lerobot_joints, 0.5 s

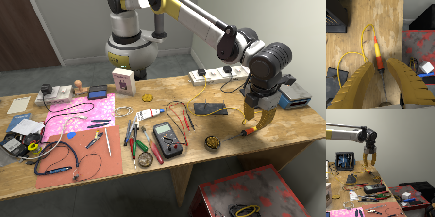R joints -61 78 100 13 83 102, 391 759 70, -13 22 -97, 67 73 7, 31. Torso joints 19. Camera 881 610 548, -63 -28 -72, -40 92 0
{"j1.pos": -60.6, "j2.pos": 77.6, "j3.pos": 99.7, "j4.pos": 13.0, "j5.pos": 82.9, "j6.pos": 101.9, "grip.pos": 28, "t1.pos": 18.9}

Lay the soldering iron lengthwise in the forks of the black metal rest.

{"j1.pos": -60.4, "j2.pos": 81.7, "j3.pos": 104.7, "j4.pos": 14.0, "j5.pos": 82.6, "j6.pos": 101.5, "grip.pos": 28, "t1.pos": 18.9}
